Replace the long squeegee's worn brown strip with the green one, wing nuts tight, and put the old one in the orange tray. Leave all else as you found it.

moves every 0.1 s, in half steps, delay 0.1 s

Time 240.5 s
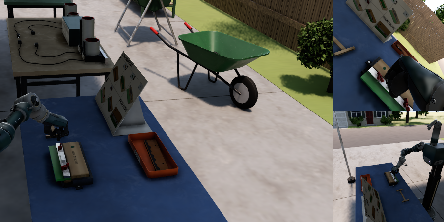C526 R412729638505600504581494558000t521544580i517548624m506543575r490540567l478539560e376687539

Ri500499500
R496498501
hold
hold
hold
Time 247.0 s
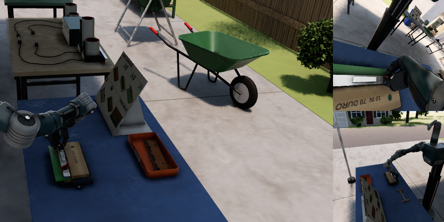C526 R412738638500600500401500514010t515535624i521559625m504560626r487556622l472559609e398682568

Rt500499500i500495500l500496500
Rt500499500i500495500
Rt500501500i500496500
Rt501514496i499495498m500497499l500501500
Rt503525490i499489494m500494497r501497499
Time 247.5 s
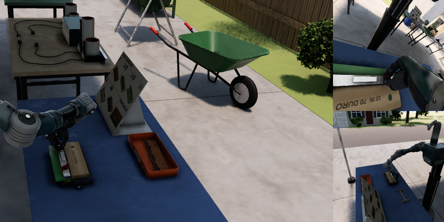C526 R412738637500600500401500514007t515535625i521553626m504561625r487557622l472553609e399681568

R498500502500502500500t504531485i499486492m501492496r501496498
R496500503500516500500t504528487i499485493r501495498
R494498501500530500500m501491497
R492498501500536498500t503527487r500496499
R493498503500538498500
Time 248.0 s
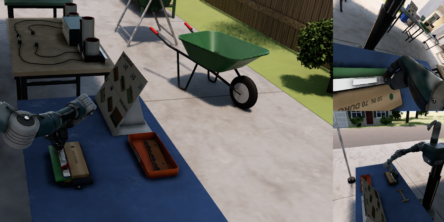C526 R412738637500600500403500525003t515539624i520553625m505560624r488557621l472555609e397681566

R494498503500540500500
R494498503500540500500
R494498503502538500500
R494498503502538500500r501495498
R494498503500538500500
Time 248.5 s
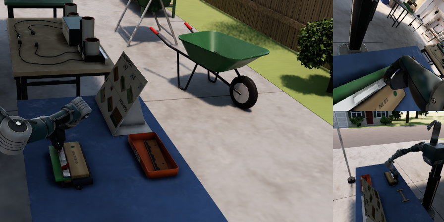C526 R411738638501600500418501557003t515539624i520553625m504560625r487557622l472555609e393682558

R495498505500540500500
R495498505500540500500
R494498503500538500500
R495498505500538500500
R495498505500540500500i500488494
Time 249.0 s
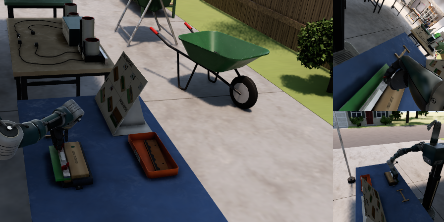C526 R411738639500600500442501582003t514538624i520552625m504560625r487558622l472555609e389682550

R495498505500540498500
R494498503500538498500
R496498503502528500500t507529486i500489495m500491496r501492497
R496500503502520500500
R496500503500514500500i500491496r501491496
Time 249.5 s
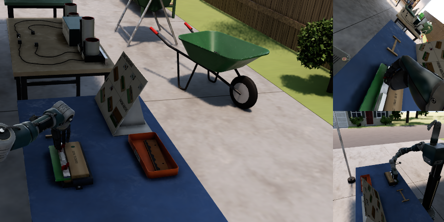C526 R410738639501600500471500596003t513538624i520551624m504561625r487560622l472555609e385682544

R496498503498514500500
R496498503500514500500
R496498503500514500500
R496498503500514500500
R496500503500516500500
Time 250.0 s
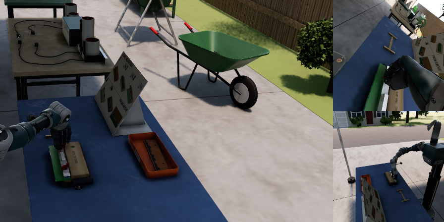C526 R410738640501600500482500598003t513538624i521550624m504561625r487561622l472555609e383682543

R496498503500516500500t509530486i500492497r501491496
R498498502500514500500
R498500502500514500500
R496500503500516500500
R496498503500516500500
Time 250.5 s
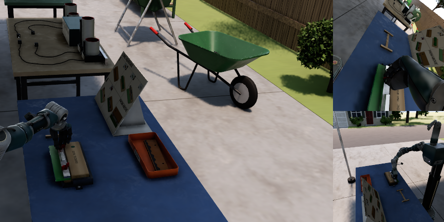C526 R410738640501600500494500600003t513538624i522550624m504561625r488561622l472555609e382682542

R496500503500514500500t510530486i498494497r500491496
R498500502500514500500
R498498502500516500500
R498498502500516500500
R499500504500516498500
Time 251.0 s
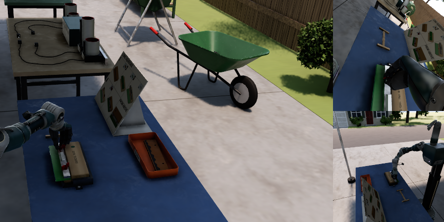C526 R410738640500600500506500600003t513538624i520550624m504561625r487562622l472555609e381682541

R499500504500516498500
R498498502500514500500
R498498502500514500500t512531485m500490495r501491496
R499500504500516500500
R498498502500516500500
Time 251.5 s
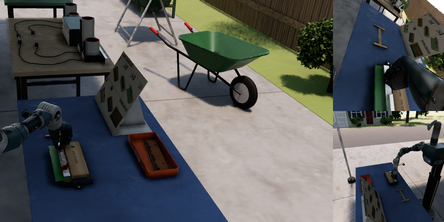C526 R410738641500600500517500599003t513537624i520550624m504561625r487562622l472555609e380682540

R498498502500516500500
R499500504500516498500i500495498r500491496
R499498504500516498500
R499498504500516500500
R499498504500516500500t514531485r500491496
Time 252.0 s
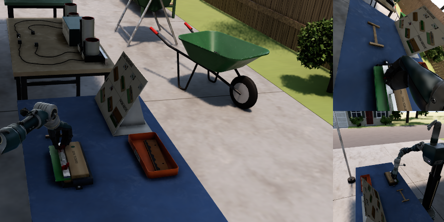C526 R410738641501600499529501596003t512537624i520550624m504561625r488564621l472555609e379684540

R499498504502516500500
R499498504502516500500
R498498502500514498500
R498500502500498500500
hold
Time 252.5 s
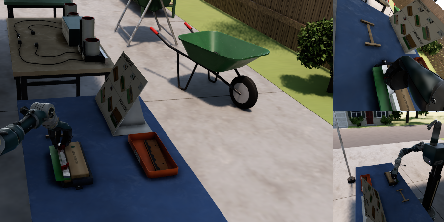C526 R410738641500600500540500592004t513537624i520550624m504562625r487564621l472555609e378685540

Rt515531485i500496498r500492497
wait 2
Rt511524490i500497499m500492497r500494498
R496500503t504508498i500499500m500497499r500498499
Rt500499500i500501500m500501500r500501500
Rt500499500r500501500l500502500
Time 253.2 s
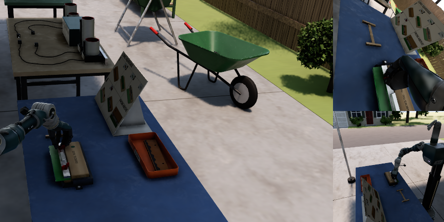C526 R410738641500600500536500593005t513536624i521551624m504562625r487564621l472555609e378685540

R496498501t501499500i500502500m500502500r500502500l500503500
Rt501499500i500503500m500503500r500502500l500504500
R498496500t502494500i500509501m500506500r500506500l500507500
Rt503489499i500514501m500509500r500509500l500509500
Ri500513501m500506500r500507500l499511500
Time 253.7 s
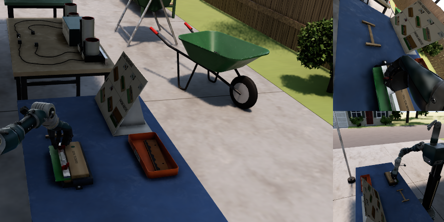C526 R410738641500600500537500593016t513532625i521557624m504567625r487569621l472561609e378685540

Rt501495500m500502500r500502500l500508500
Rm500498500r500498500
Rm500497500r500496500l501502500
R496496501t500501500i500501500r500496500
R496478501
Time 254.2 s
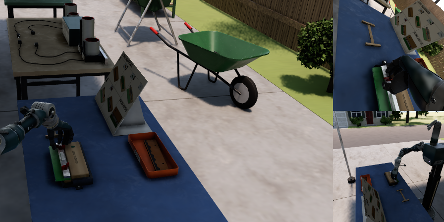C526 R410738641500600500537500593029t515524624i521567625m504569625r487571621l472570609e378685540

R500460498500496500500t500497500i500504500m500503500r500502500l500504500
R504462487500484500500t500494500i500506500m500506500r500505501l500506500
R507472474500470500500t500495500
R510484468498464500500
R510490468500464500500
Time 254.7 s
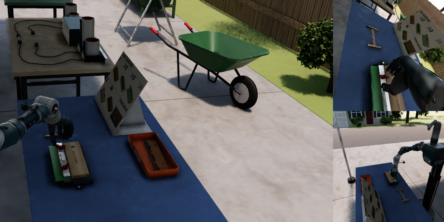C526 R411730637500600500523500597039t515520624i521573625m504574625r487574622l472576609e379679537

R510494469500464500500
R510496469500464500500
R510498468500464500500
R510498468500464500500
R510498468500464500500
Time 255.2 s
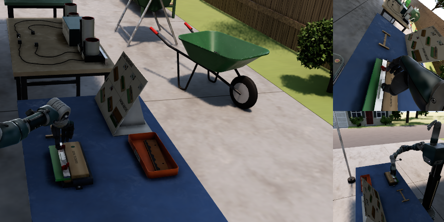C526 R415729628500600500490500599040t515520624i521574625m504575625r487574622l472576609e379674534

R510498469498464498500
R510498469498464498500
R510498469500464500500
R510498468500464500500
R510500468500464500500
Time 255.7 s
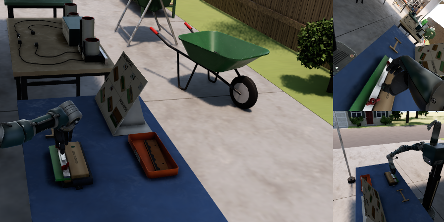C526 R418729619500600500458500591040t515520624i521574625m504575625r487574622l472576609e381674536

R510500468498464500500
R510500469498464500500
R510498469498464500500
R510500468498464500500
R508500468500464500500
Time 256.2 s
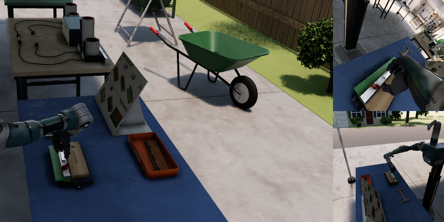C526 R422729610500600500430500572040t515520624i521574625m504575625r487574622l472576609e384675539

R509500470500464500500e517490513
R509502472498468498500e514492512
R508504476498474498500
R502504487
R499500496500496500500
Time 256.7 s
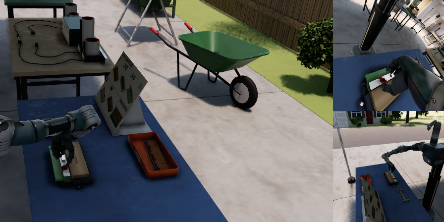C526 R424730603500600500413500549040t515520624i521574625m504575625r487574622l472576609e387674542

hold
hold
R494518503498502500500t500503500i500498500m500498500r500496500l500497500
R493536505498504500500t500506500i500496500m500495500r500494500l500495500
R494536503l500495500
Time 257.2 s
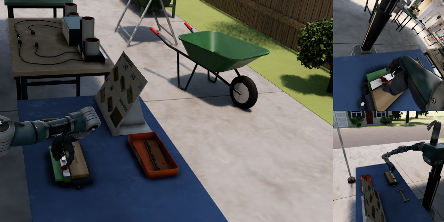C526 R424732603500600500413500549038t515521624i521573625m504574625r487573622l472575609e387674542

R496524501t500504500i500496500m500495500r500495500l500495500
R496512501t500504500i500496500m500495500r500494500l500495500
R496504501t500504500i500496500m500495500r500494500l500495500
R498502502t500504500i500496500m500495500r500494499l500495500
R498502502t500504500i500496500m500495500r500494499l500495500
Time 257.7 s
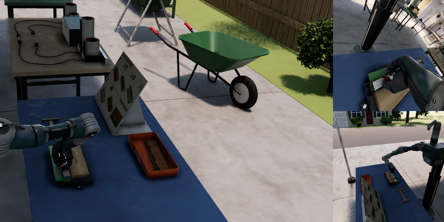C526 R424737603500600500413500550023t515528624i521567625m504565625r487563622l472567609e386676543

Rt500504500i500496500m500495500r500494500l500495500
R496502501t500504500i500496500m500495500l500495500
Rt500504500i500496500m500495500r500495500l500495500
R498502500t500504500i500496500m500495500r500494500l500495500
Rt500504500i500496500m500501500l500495500
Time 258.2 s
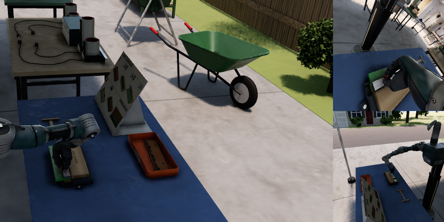C526 R424738603500600500413500550011t515534624i521561625m503559626r487555622l472559609e386677543

Ri500496500l501495500
Rt500499500i500496500r501500499
Rt500499500i500496500
Ri500495500l500499500
Rt500502500i500498500l500501500
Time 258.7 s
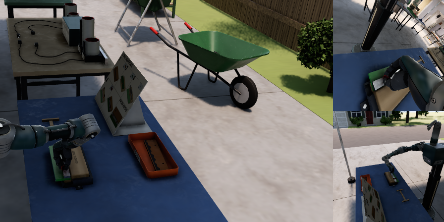C526 R424738603500600500413500550009t515534625i521555626m503561626r488554622l473553609e386677543

R496498501500504500500t501513496i500495498m501496499
R496500501500516498500t502524490i499489494m501493497r500497499
R496500503500530498500t502526489i499487494m501492497
R494498503500538500500t501519492i499490495m500494497r500496498
R494498503500540500500t501519492i499489495m500493497r501496498
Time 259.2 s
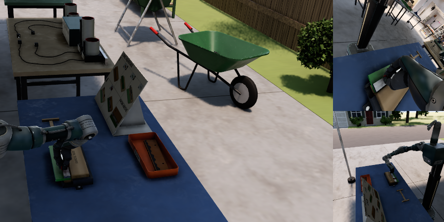C526 R424738603500600499422501562003t517539624i521554625m504559625r487554622l473554609e385677541

R494498503500540500500t501521491i499488495
R494498503500540500500t501523489i499487494
R495498505502540500500t501526487i499485493m501492496
R495498505502540500500t501526488
R495496505500540498500m501491496l500499500
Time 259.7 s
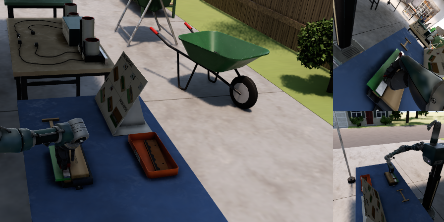C526 R423738604500600500450500586002t517539623i521554625m504559625r488553621l473554609e379675534

R495496505500540498500
R495498505500540500500
R495498505500538500500
R495496505500538500500
R495496505502540500500
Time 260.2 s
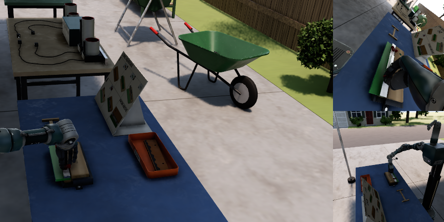C526 R423738605500600499484501599002t516539623i521554625m505559625r488553621l473553609e373671528

R495498505502540498500
R495498505500540498500
R495496507500540500500
R497498505500538500500
R497498505500538500500
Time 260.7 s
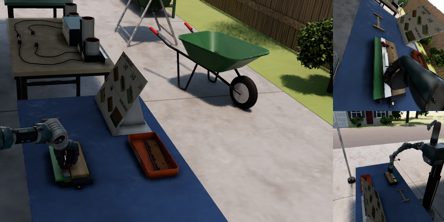C526 R423738606500600500521500598002t516539623i521554625m505559625r488554621l473553609e369667524

R495496507500540500500
R497496507500540500500
R497498507500540498500
R497498507500540498500i499485494r500495498
R497496507500540500500
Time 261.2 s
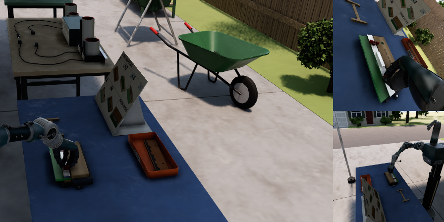C526 R423739607500600500554500584002t516539623i521554625m505559625r488554621l473553609e367665522

R497498507500538500500
R497498507500538500500
R497498505500540500500
R497498507500540500500
R497498507498540498500
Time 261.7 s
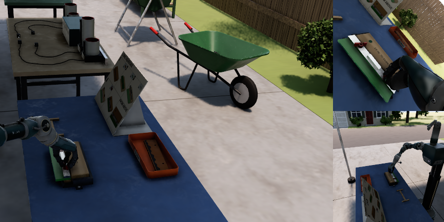C526 R424738607500600500580500560002t516539624i524553625m505559625r487554621l473553609e366668522

R497498507498540498500r501494497
R497498505500540500500
R499498504500540500500
R499498504500540500500
R499498504500538500500
